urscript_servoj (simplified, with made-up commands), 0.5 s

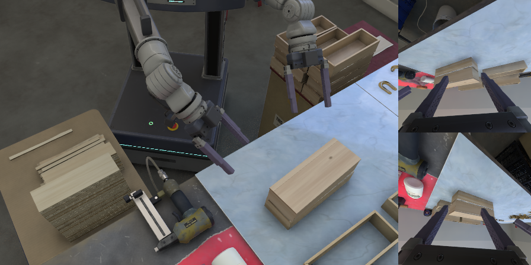R joints -29 137 155 38 -58 -56, 707 333 374, 21 71 -67, -96 29 0, 80. L joints 41 7 4 20 -45 -27, 526 506 374, 69 28 -67, -37 93 0, 80. Torso joints 514. Camera 1214 327 1113, -60 -10 -80, -16 99 0
right: servoj([-0.5018, 0.137, 0.155, 0.6617, -1.0144, -0.9750])
right: rq_move(0)
left: servoj([0.7122, 0.007, 0.004, 0.3447, -0.7930, -0.4719])
left: rq_move(1)
set_torso([0.514])

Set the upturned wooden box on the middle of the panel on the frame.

halt
